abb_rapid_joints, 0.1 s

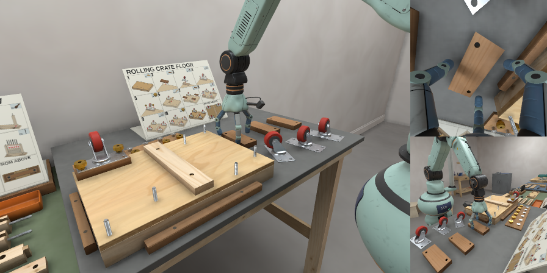R joints 1 39 98 0 35 -87, 501 -8 35, -1 0 -100, 6 100 0, 101, tips 0 -58 147, 50 29 146, -50 29 146. Torso joints 277. Base. Camera -70 522 352, 76 -53 -39, -59 -81 -5
MoveAbsJ [0.7,39.3,98.2,-0.3,35.1,-87.1], vmax, fine, tool0;
g_MoveTo 100.6;
Set_thumb [0.0,-58.3,146.7];
Set_index [50.4,29.1,146.3];
Set_middle [-50.4,29.3,146.2];
Set_torso [277.0];
Set_base [0.0,0.0,0.0];

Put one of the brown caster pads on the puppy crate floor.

MoveAbsJ [0.7,41.0,98.1,-0.3,33.4,-87.1], vmax, fine, tool0;
Set_thumb [0.0,-58.2,146.7];
Set_index [50.5,29.1,146.2];
Set_middle [-50.6,29.4,146.1];
Set_base [-0.1,0.0,0.0];
